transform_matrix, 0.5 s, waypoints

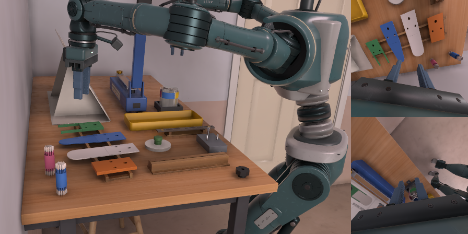R 529 -172 204, 0 -1 -100, -95 -32 1, 28. L 486 467 176, 4 1 -100, -36 93 0, 42. Base. Camera -140 1199 438, 41 -85 -32, -89 -45 6
right matrix: 0.319 -0.948 -0.002 0.529 -0.948 -0.319 -0.011 -0.172 0.010 0.006 -1.000 0.204; gripper: 0.028
left matrix: -0.933 -0.358 0.038 0.486 -0.358 0.934 0.015 0.467 -0.041 0.000 -0.999 0.176; gripper: 0.042
base: 0.000 0.000 0.000

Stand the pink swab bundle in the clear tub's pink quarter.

right matrix: 0.261 -0.965 -0.001 0.532 -0.965 -0.261 -0.015 -0.207 0.014 0.005 -1.000 0.235
left matrix: -0.853 -0.520 0.054 0.458 -0.518 0.854 0.045 0.571 -0.070 0.011 -0.998 0.125
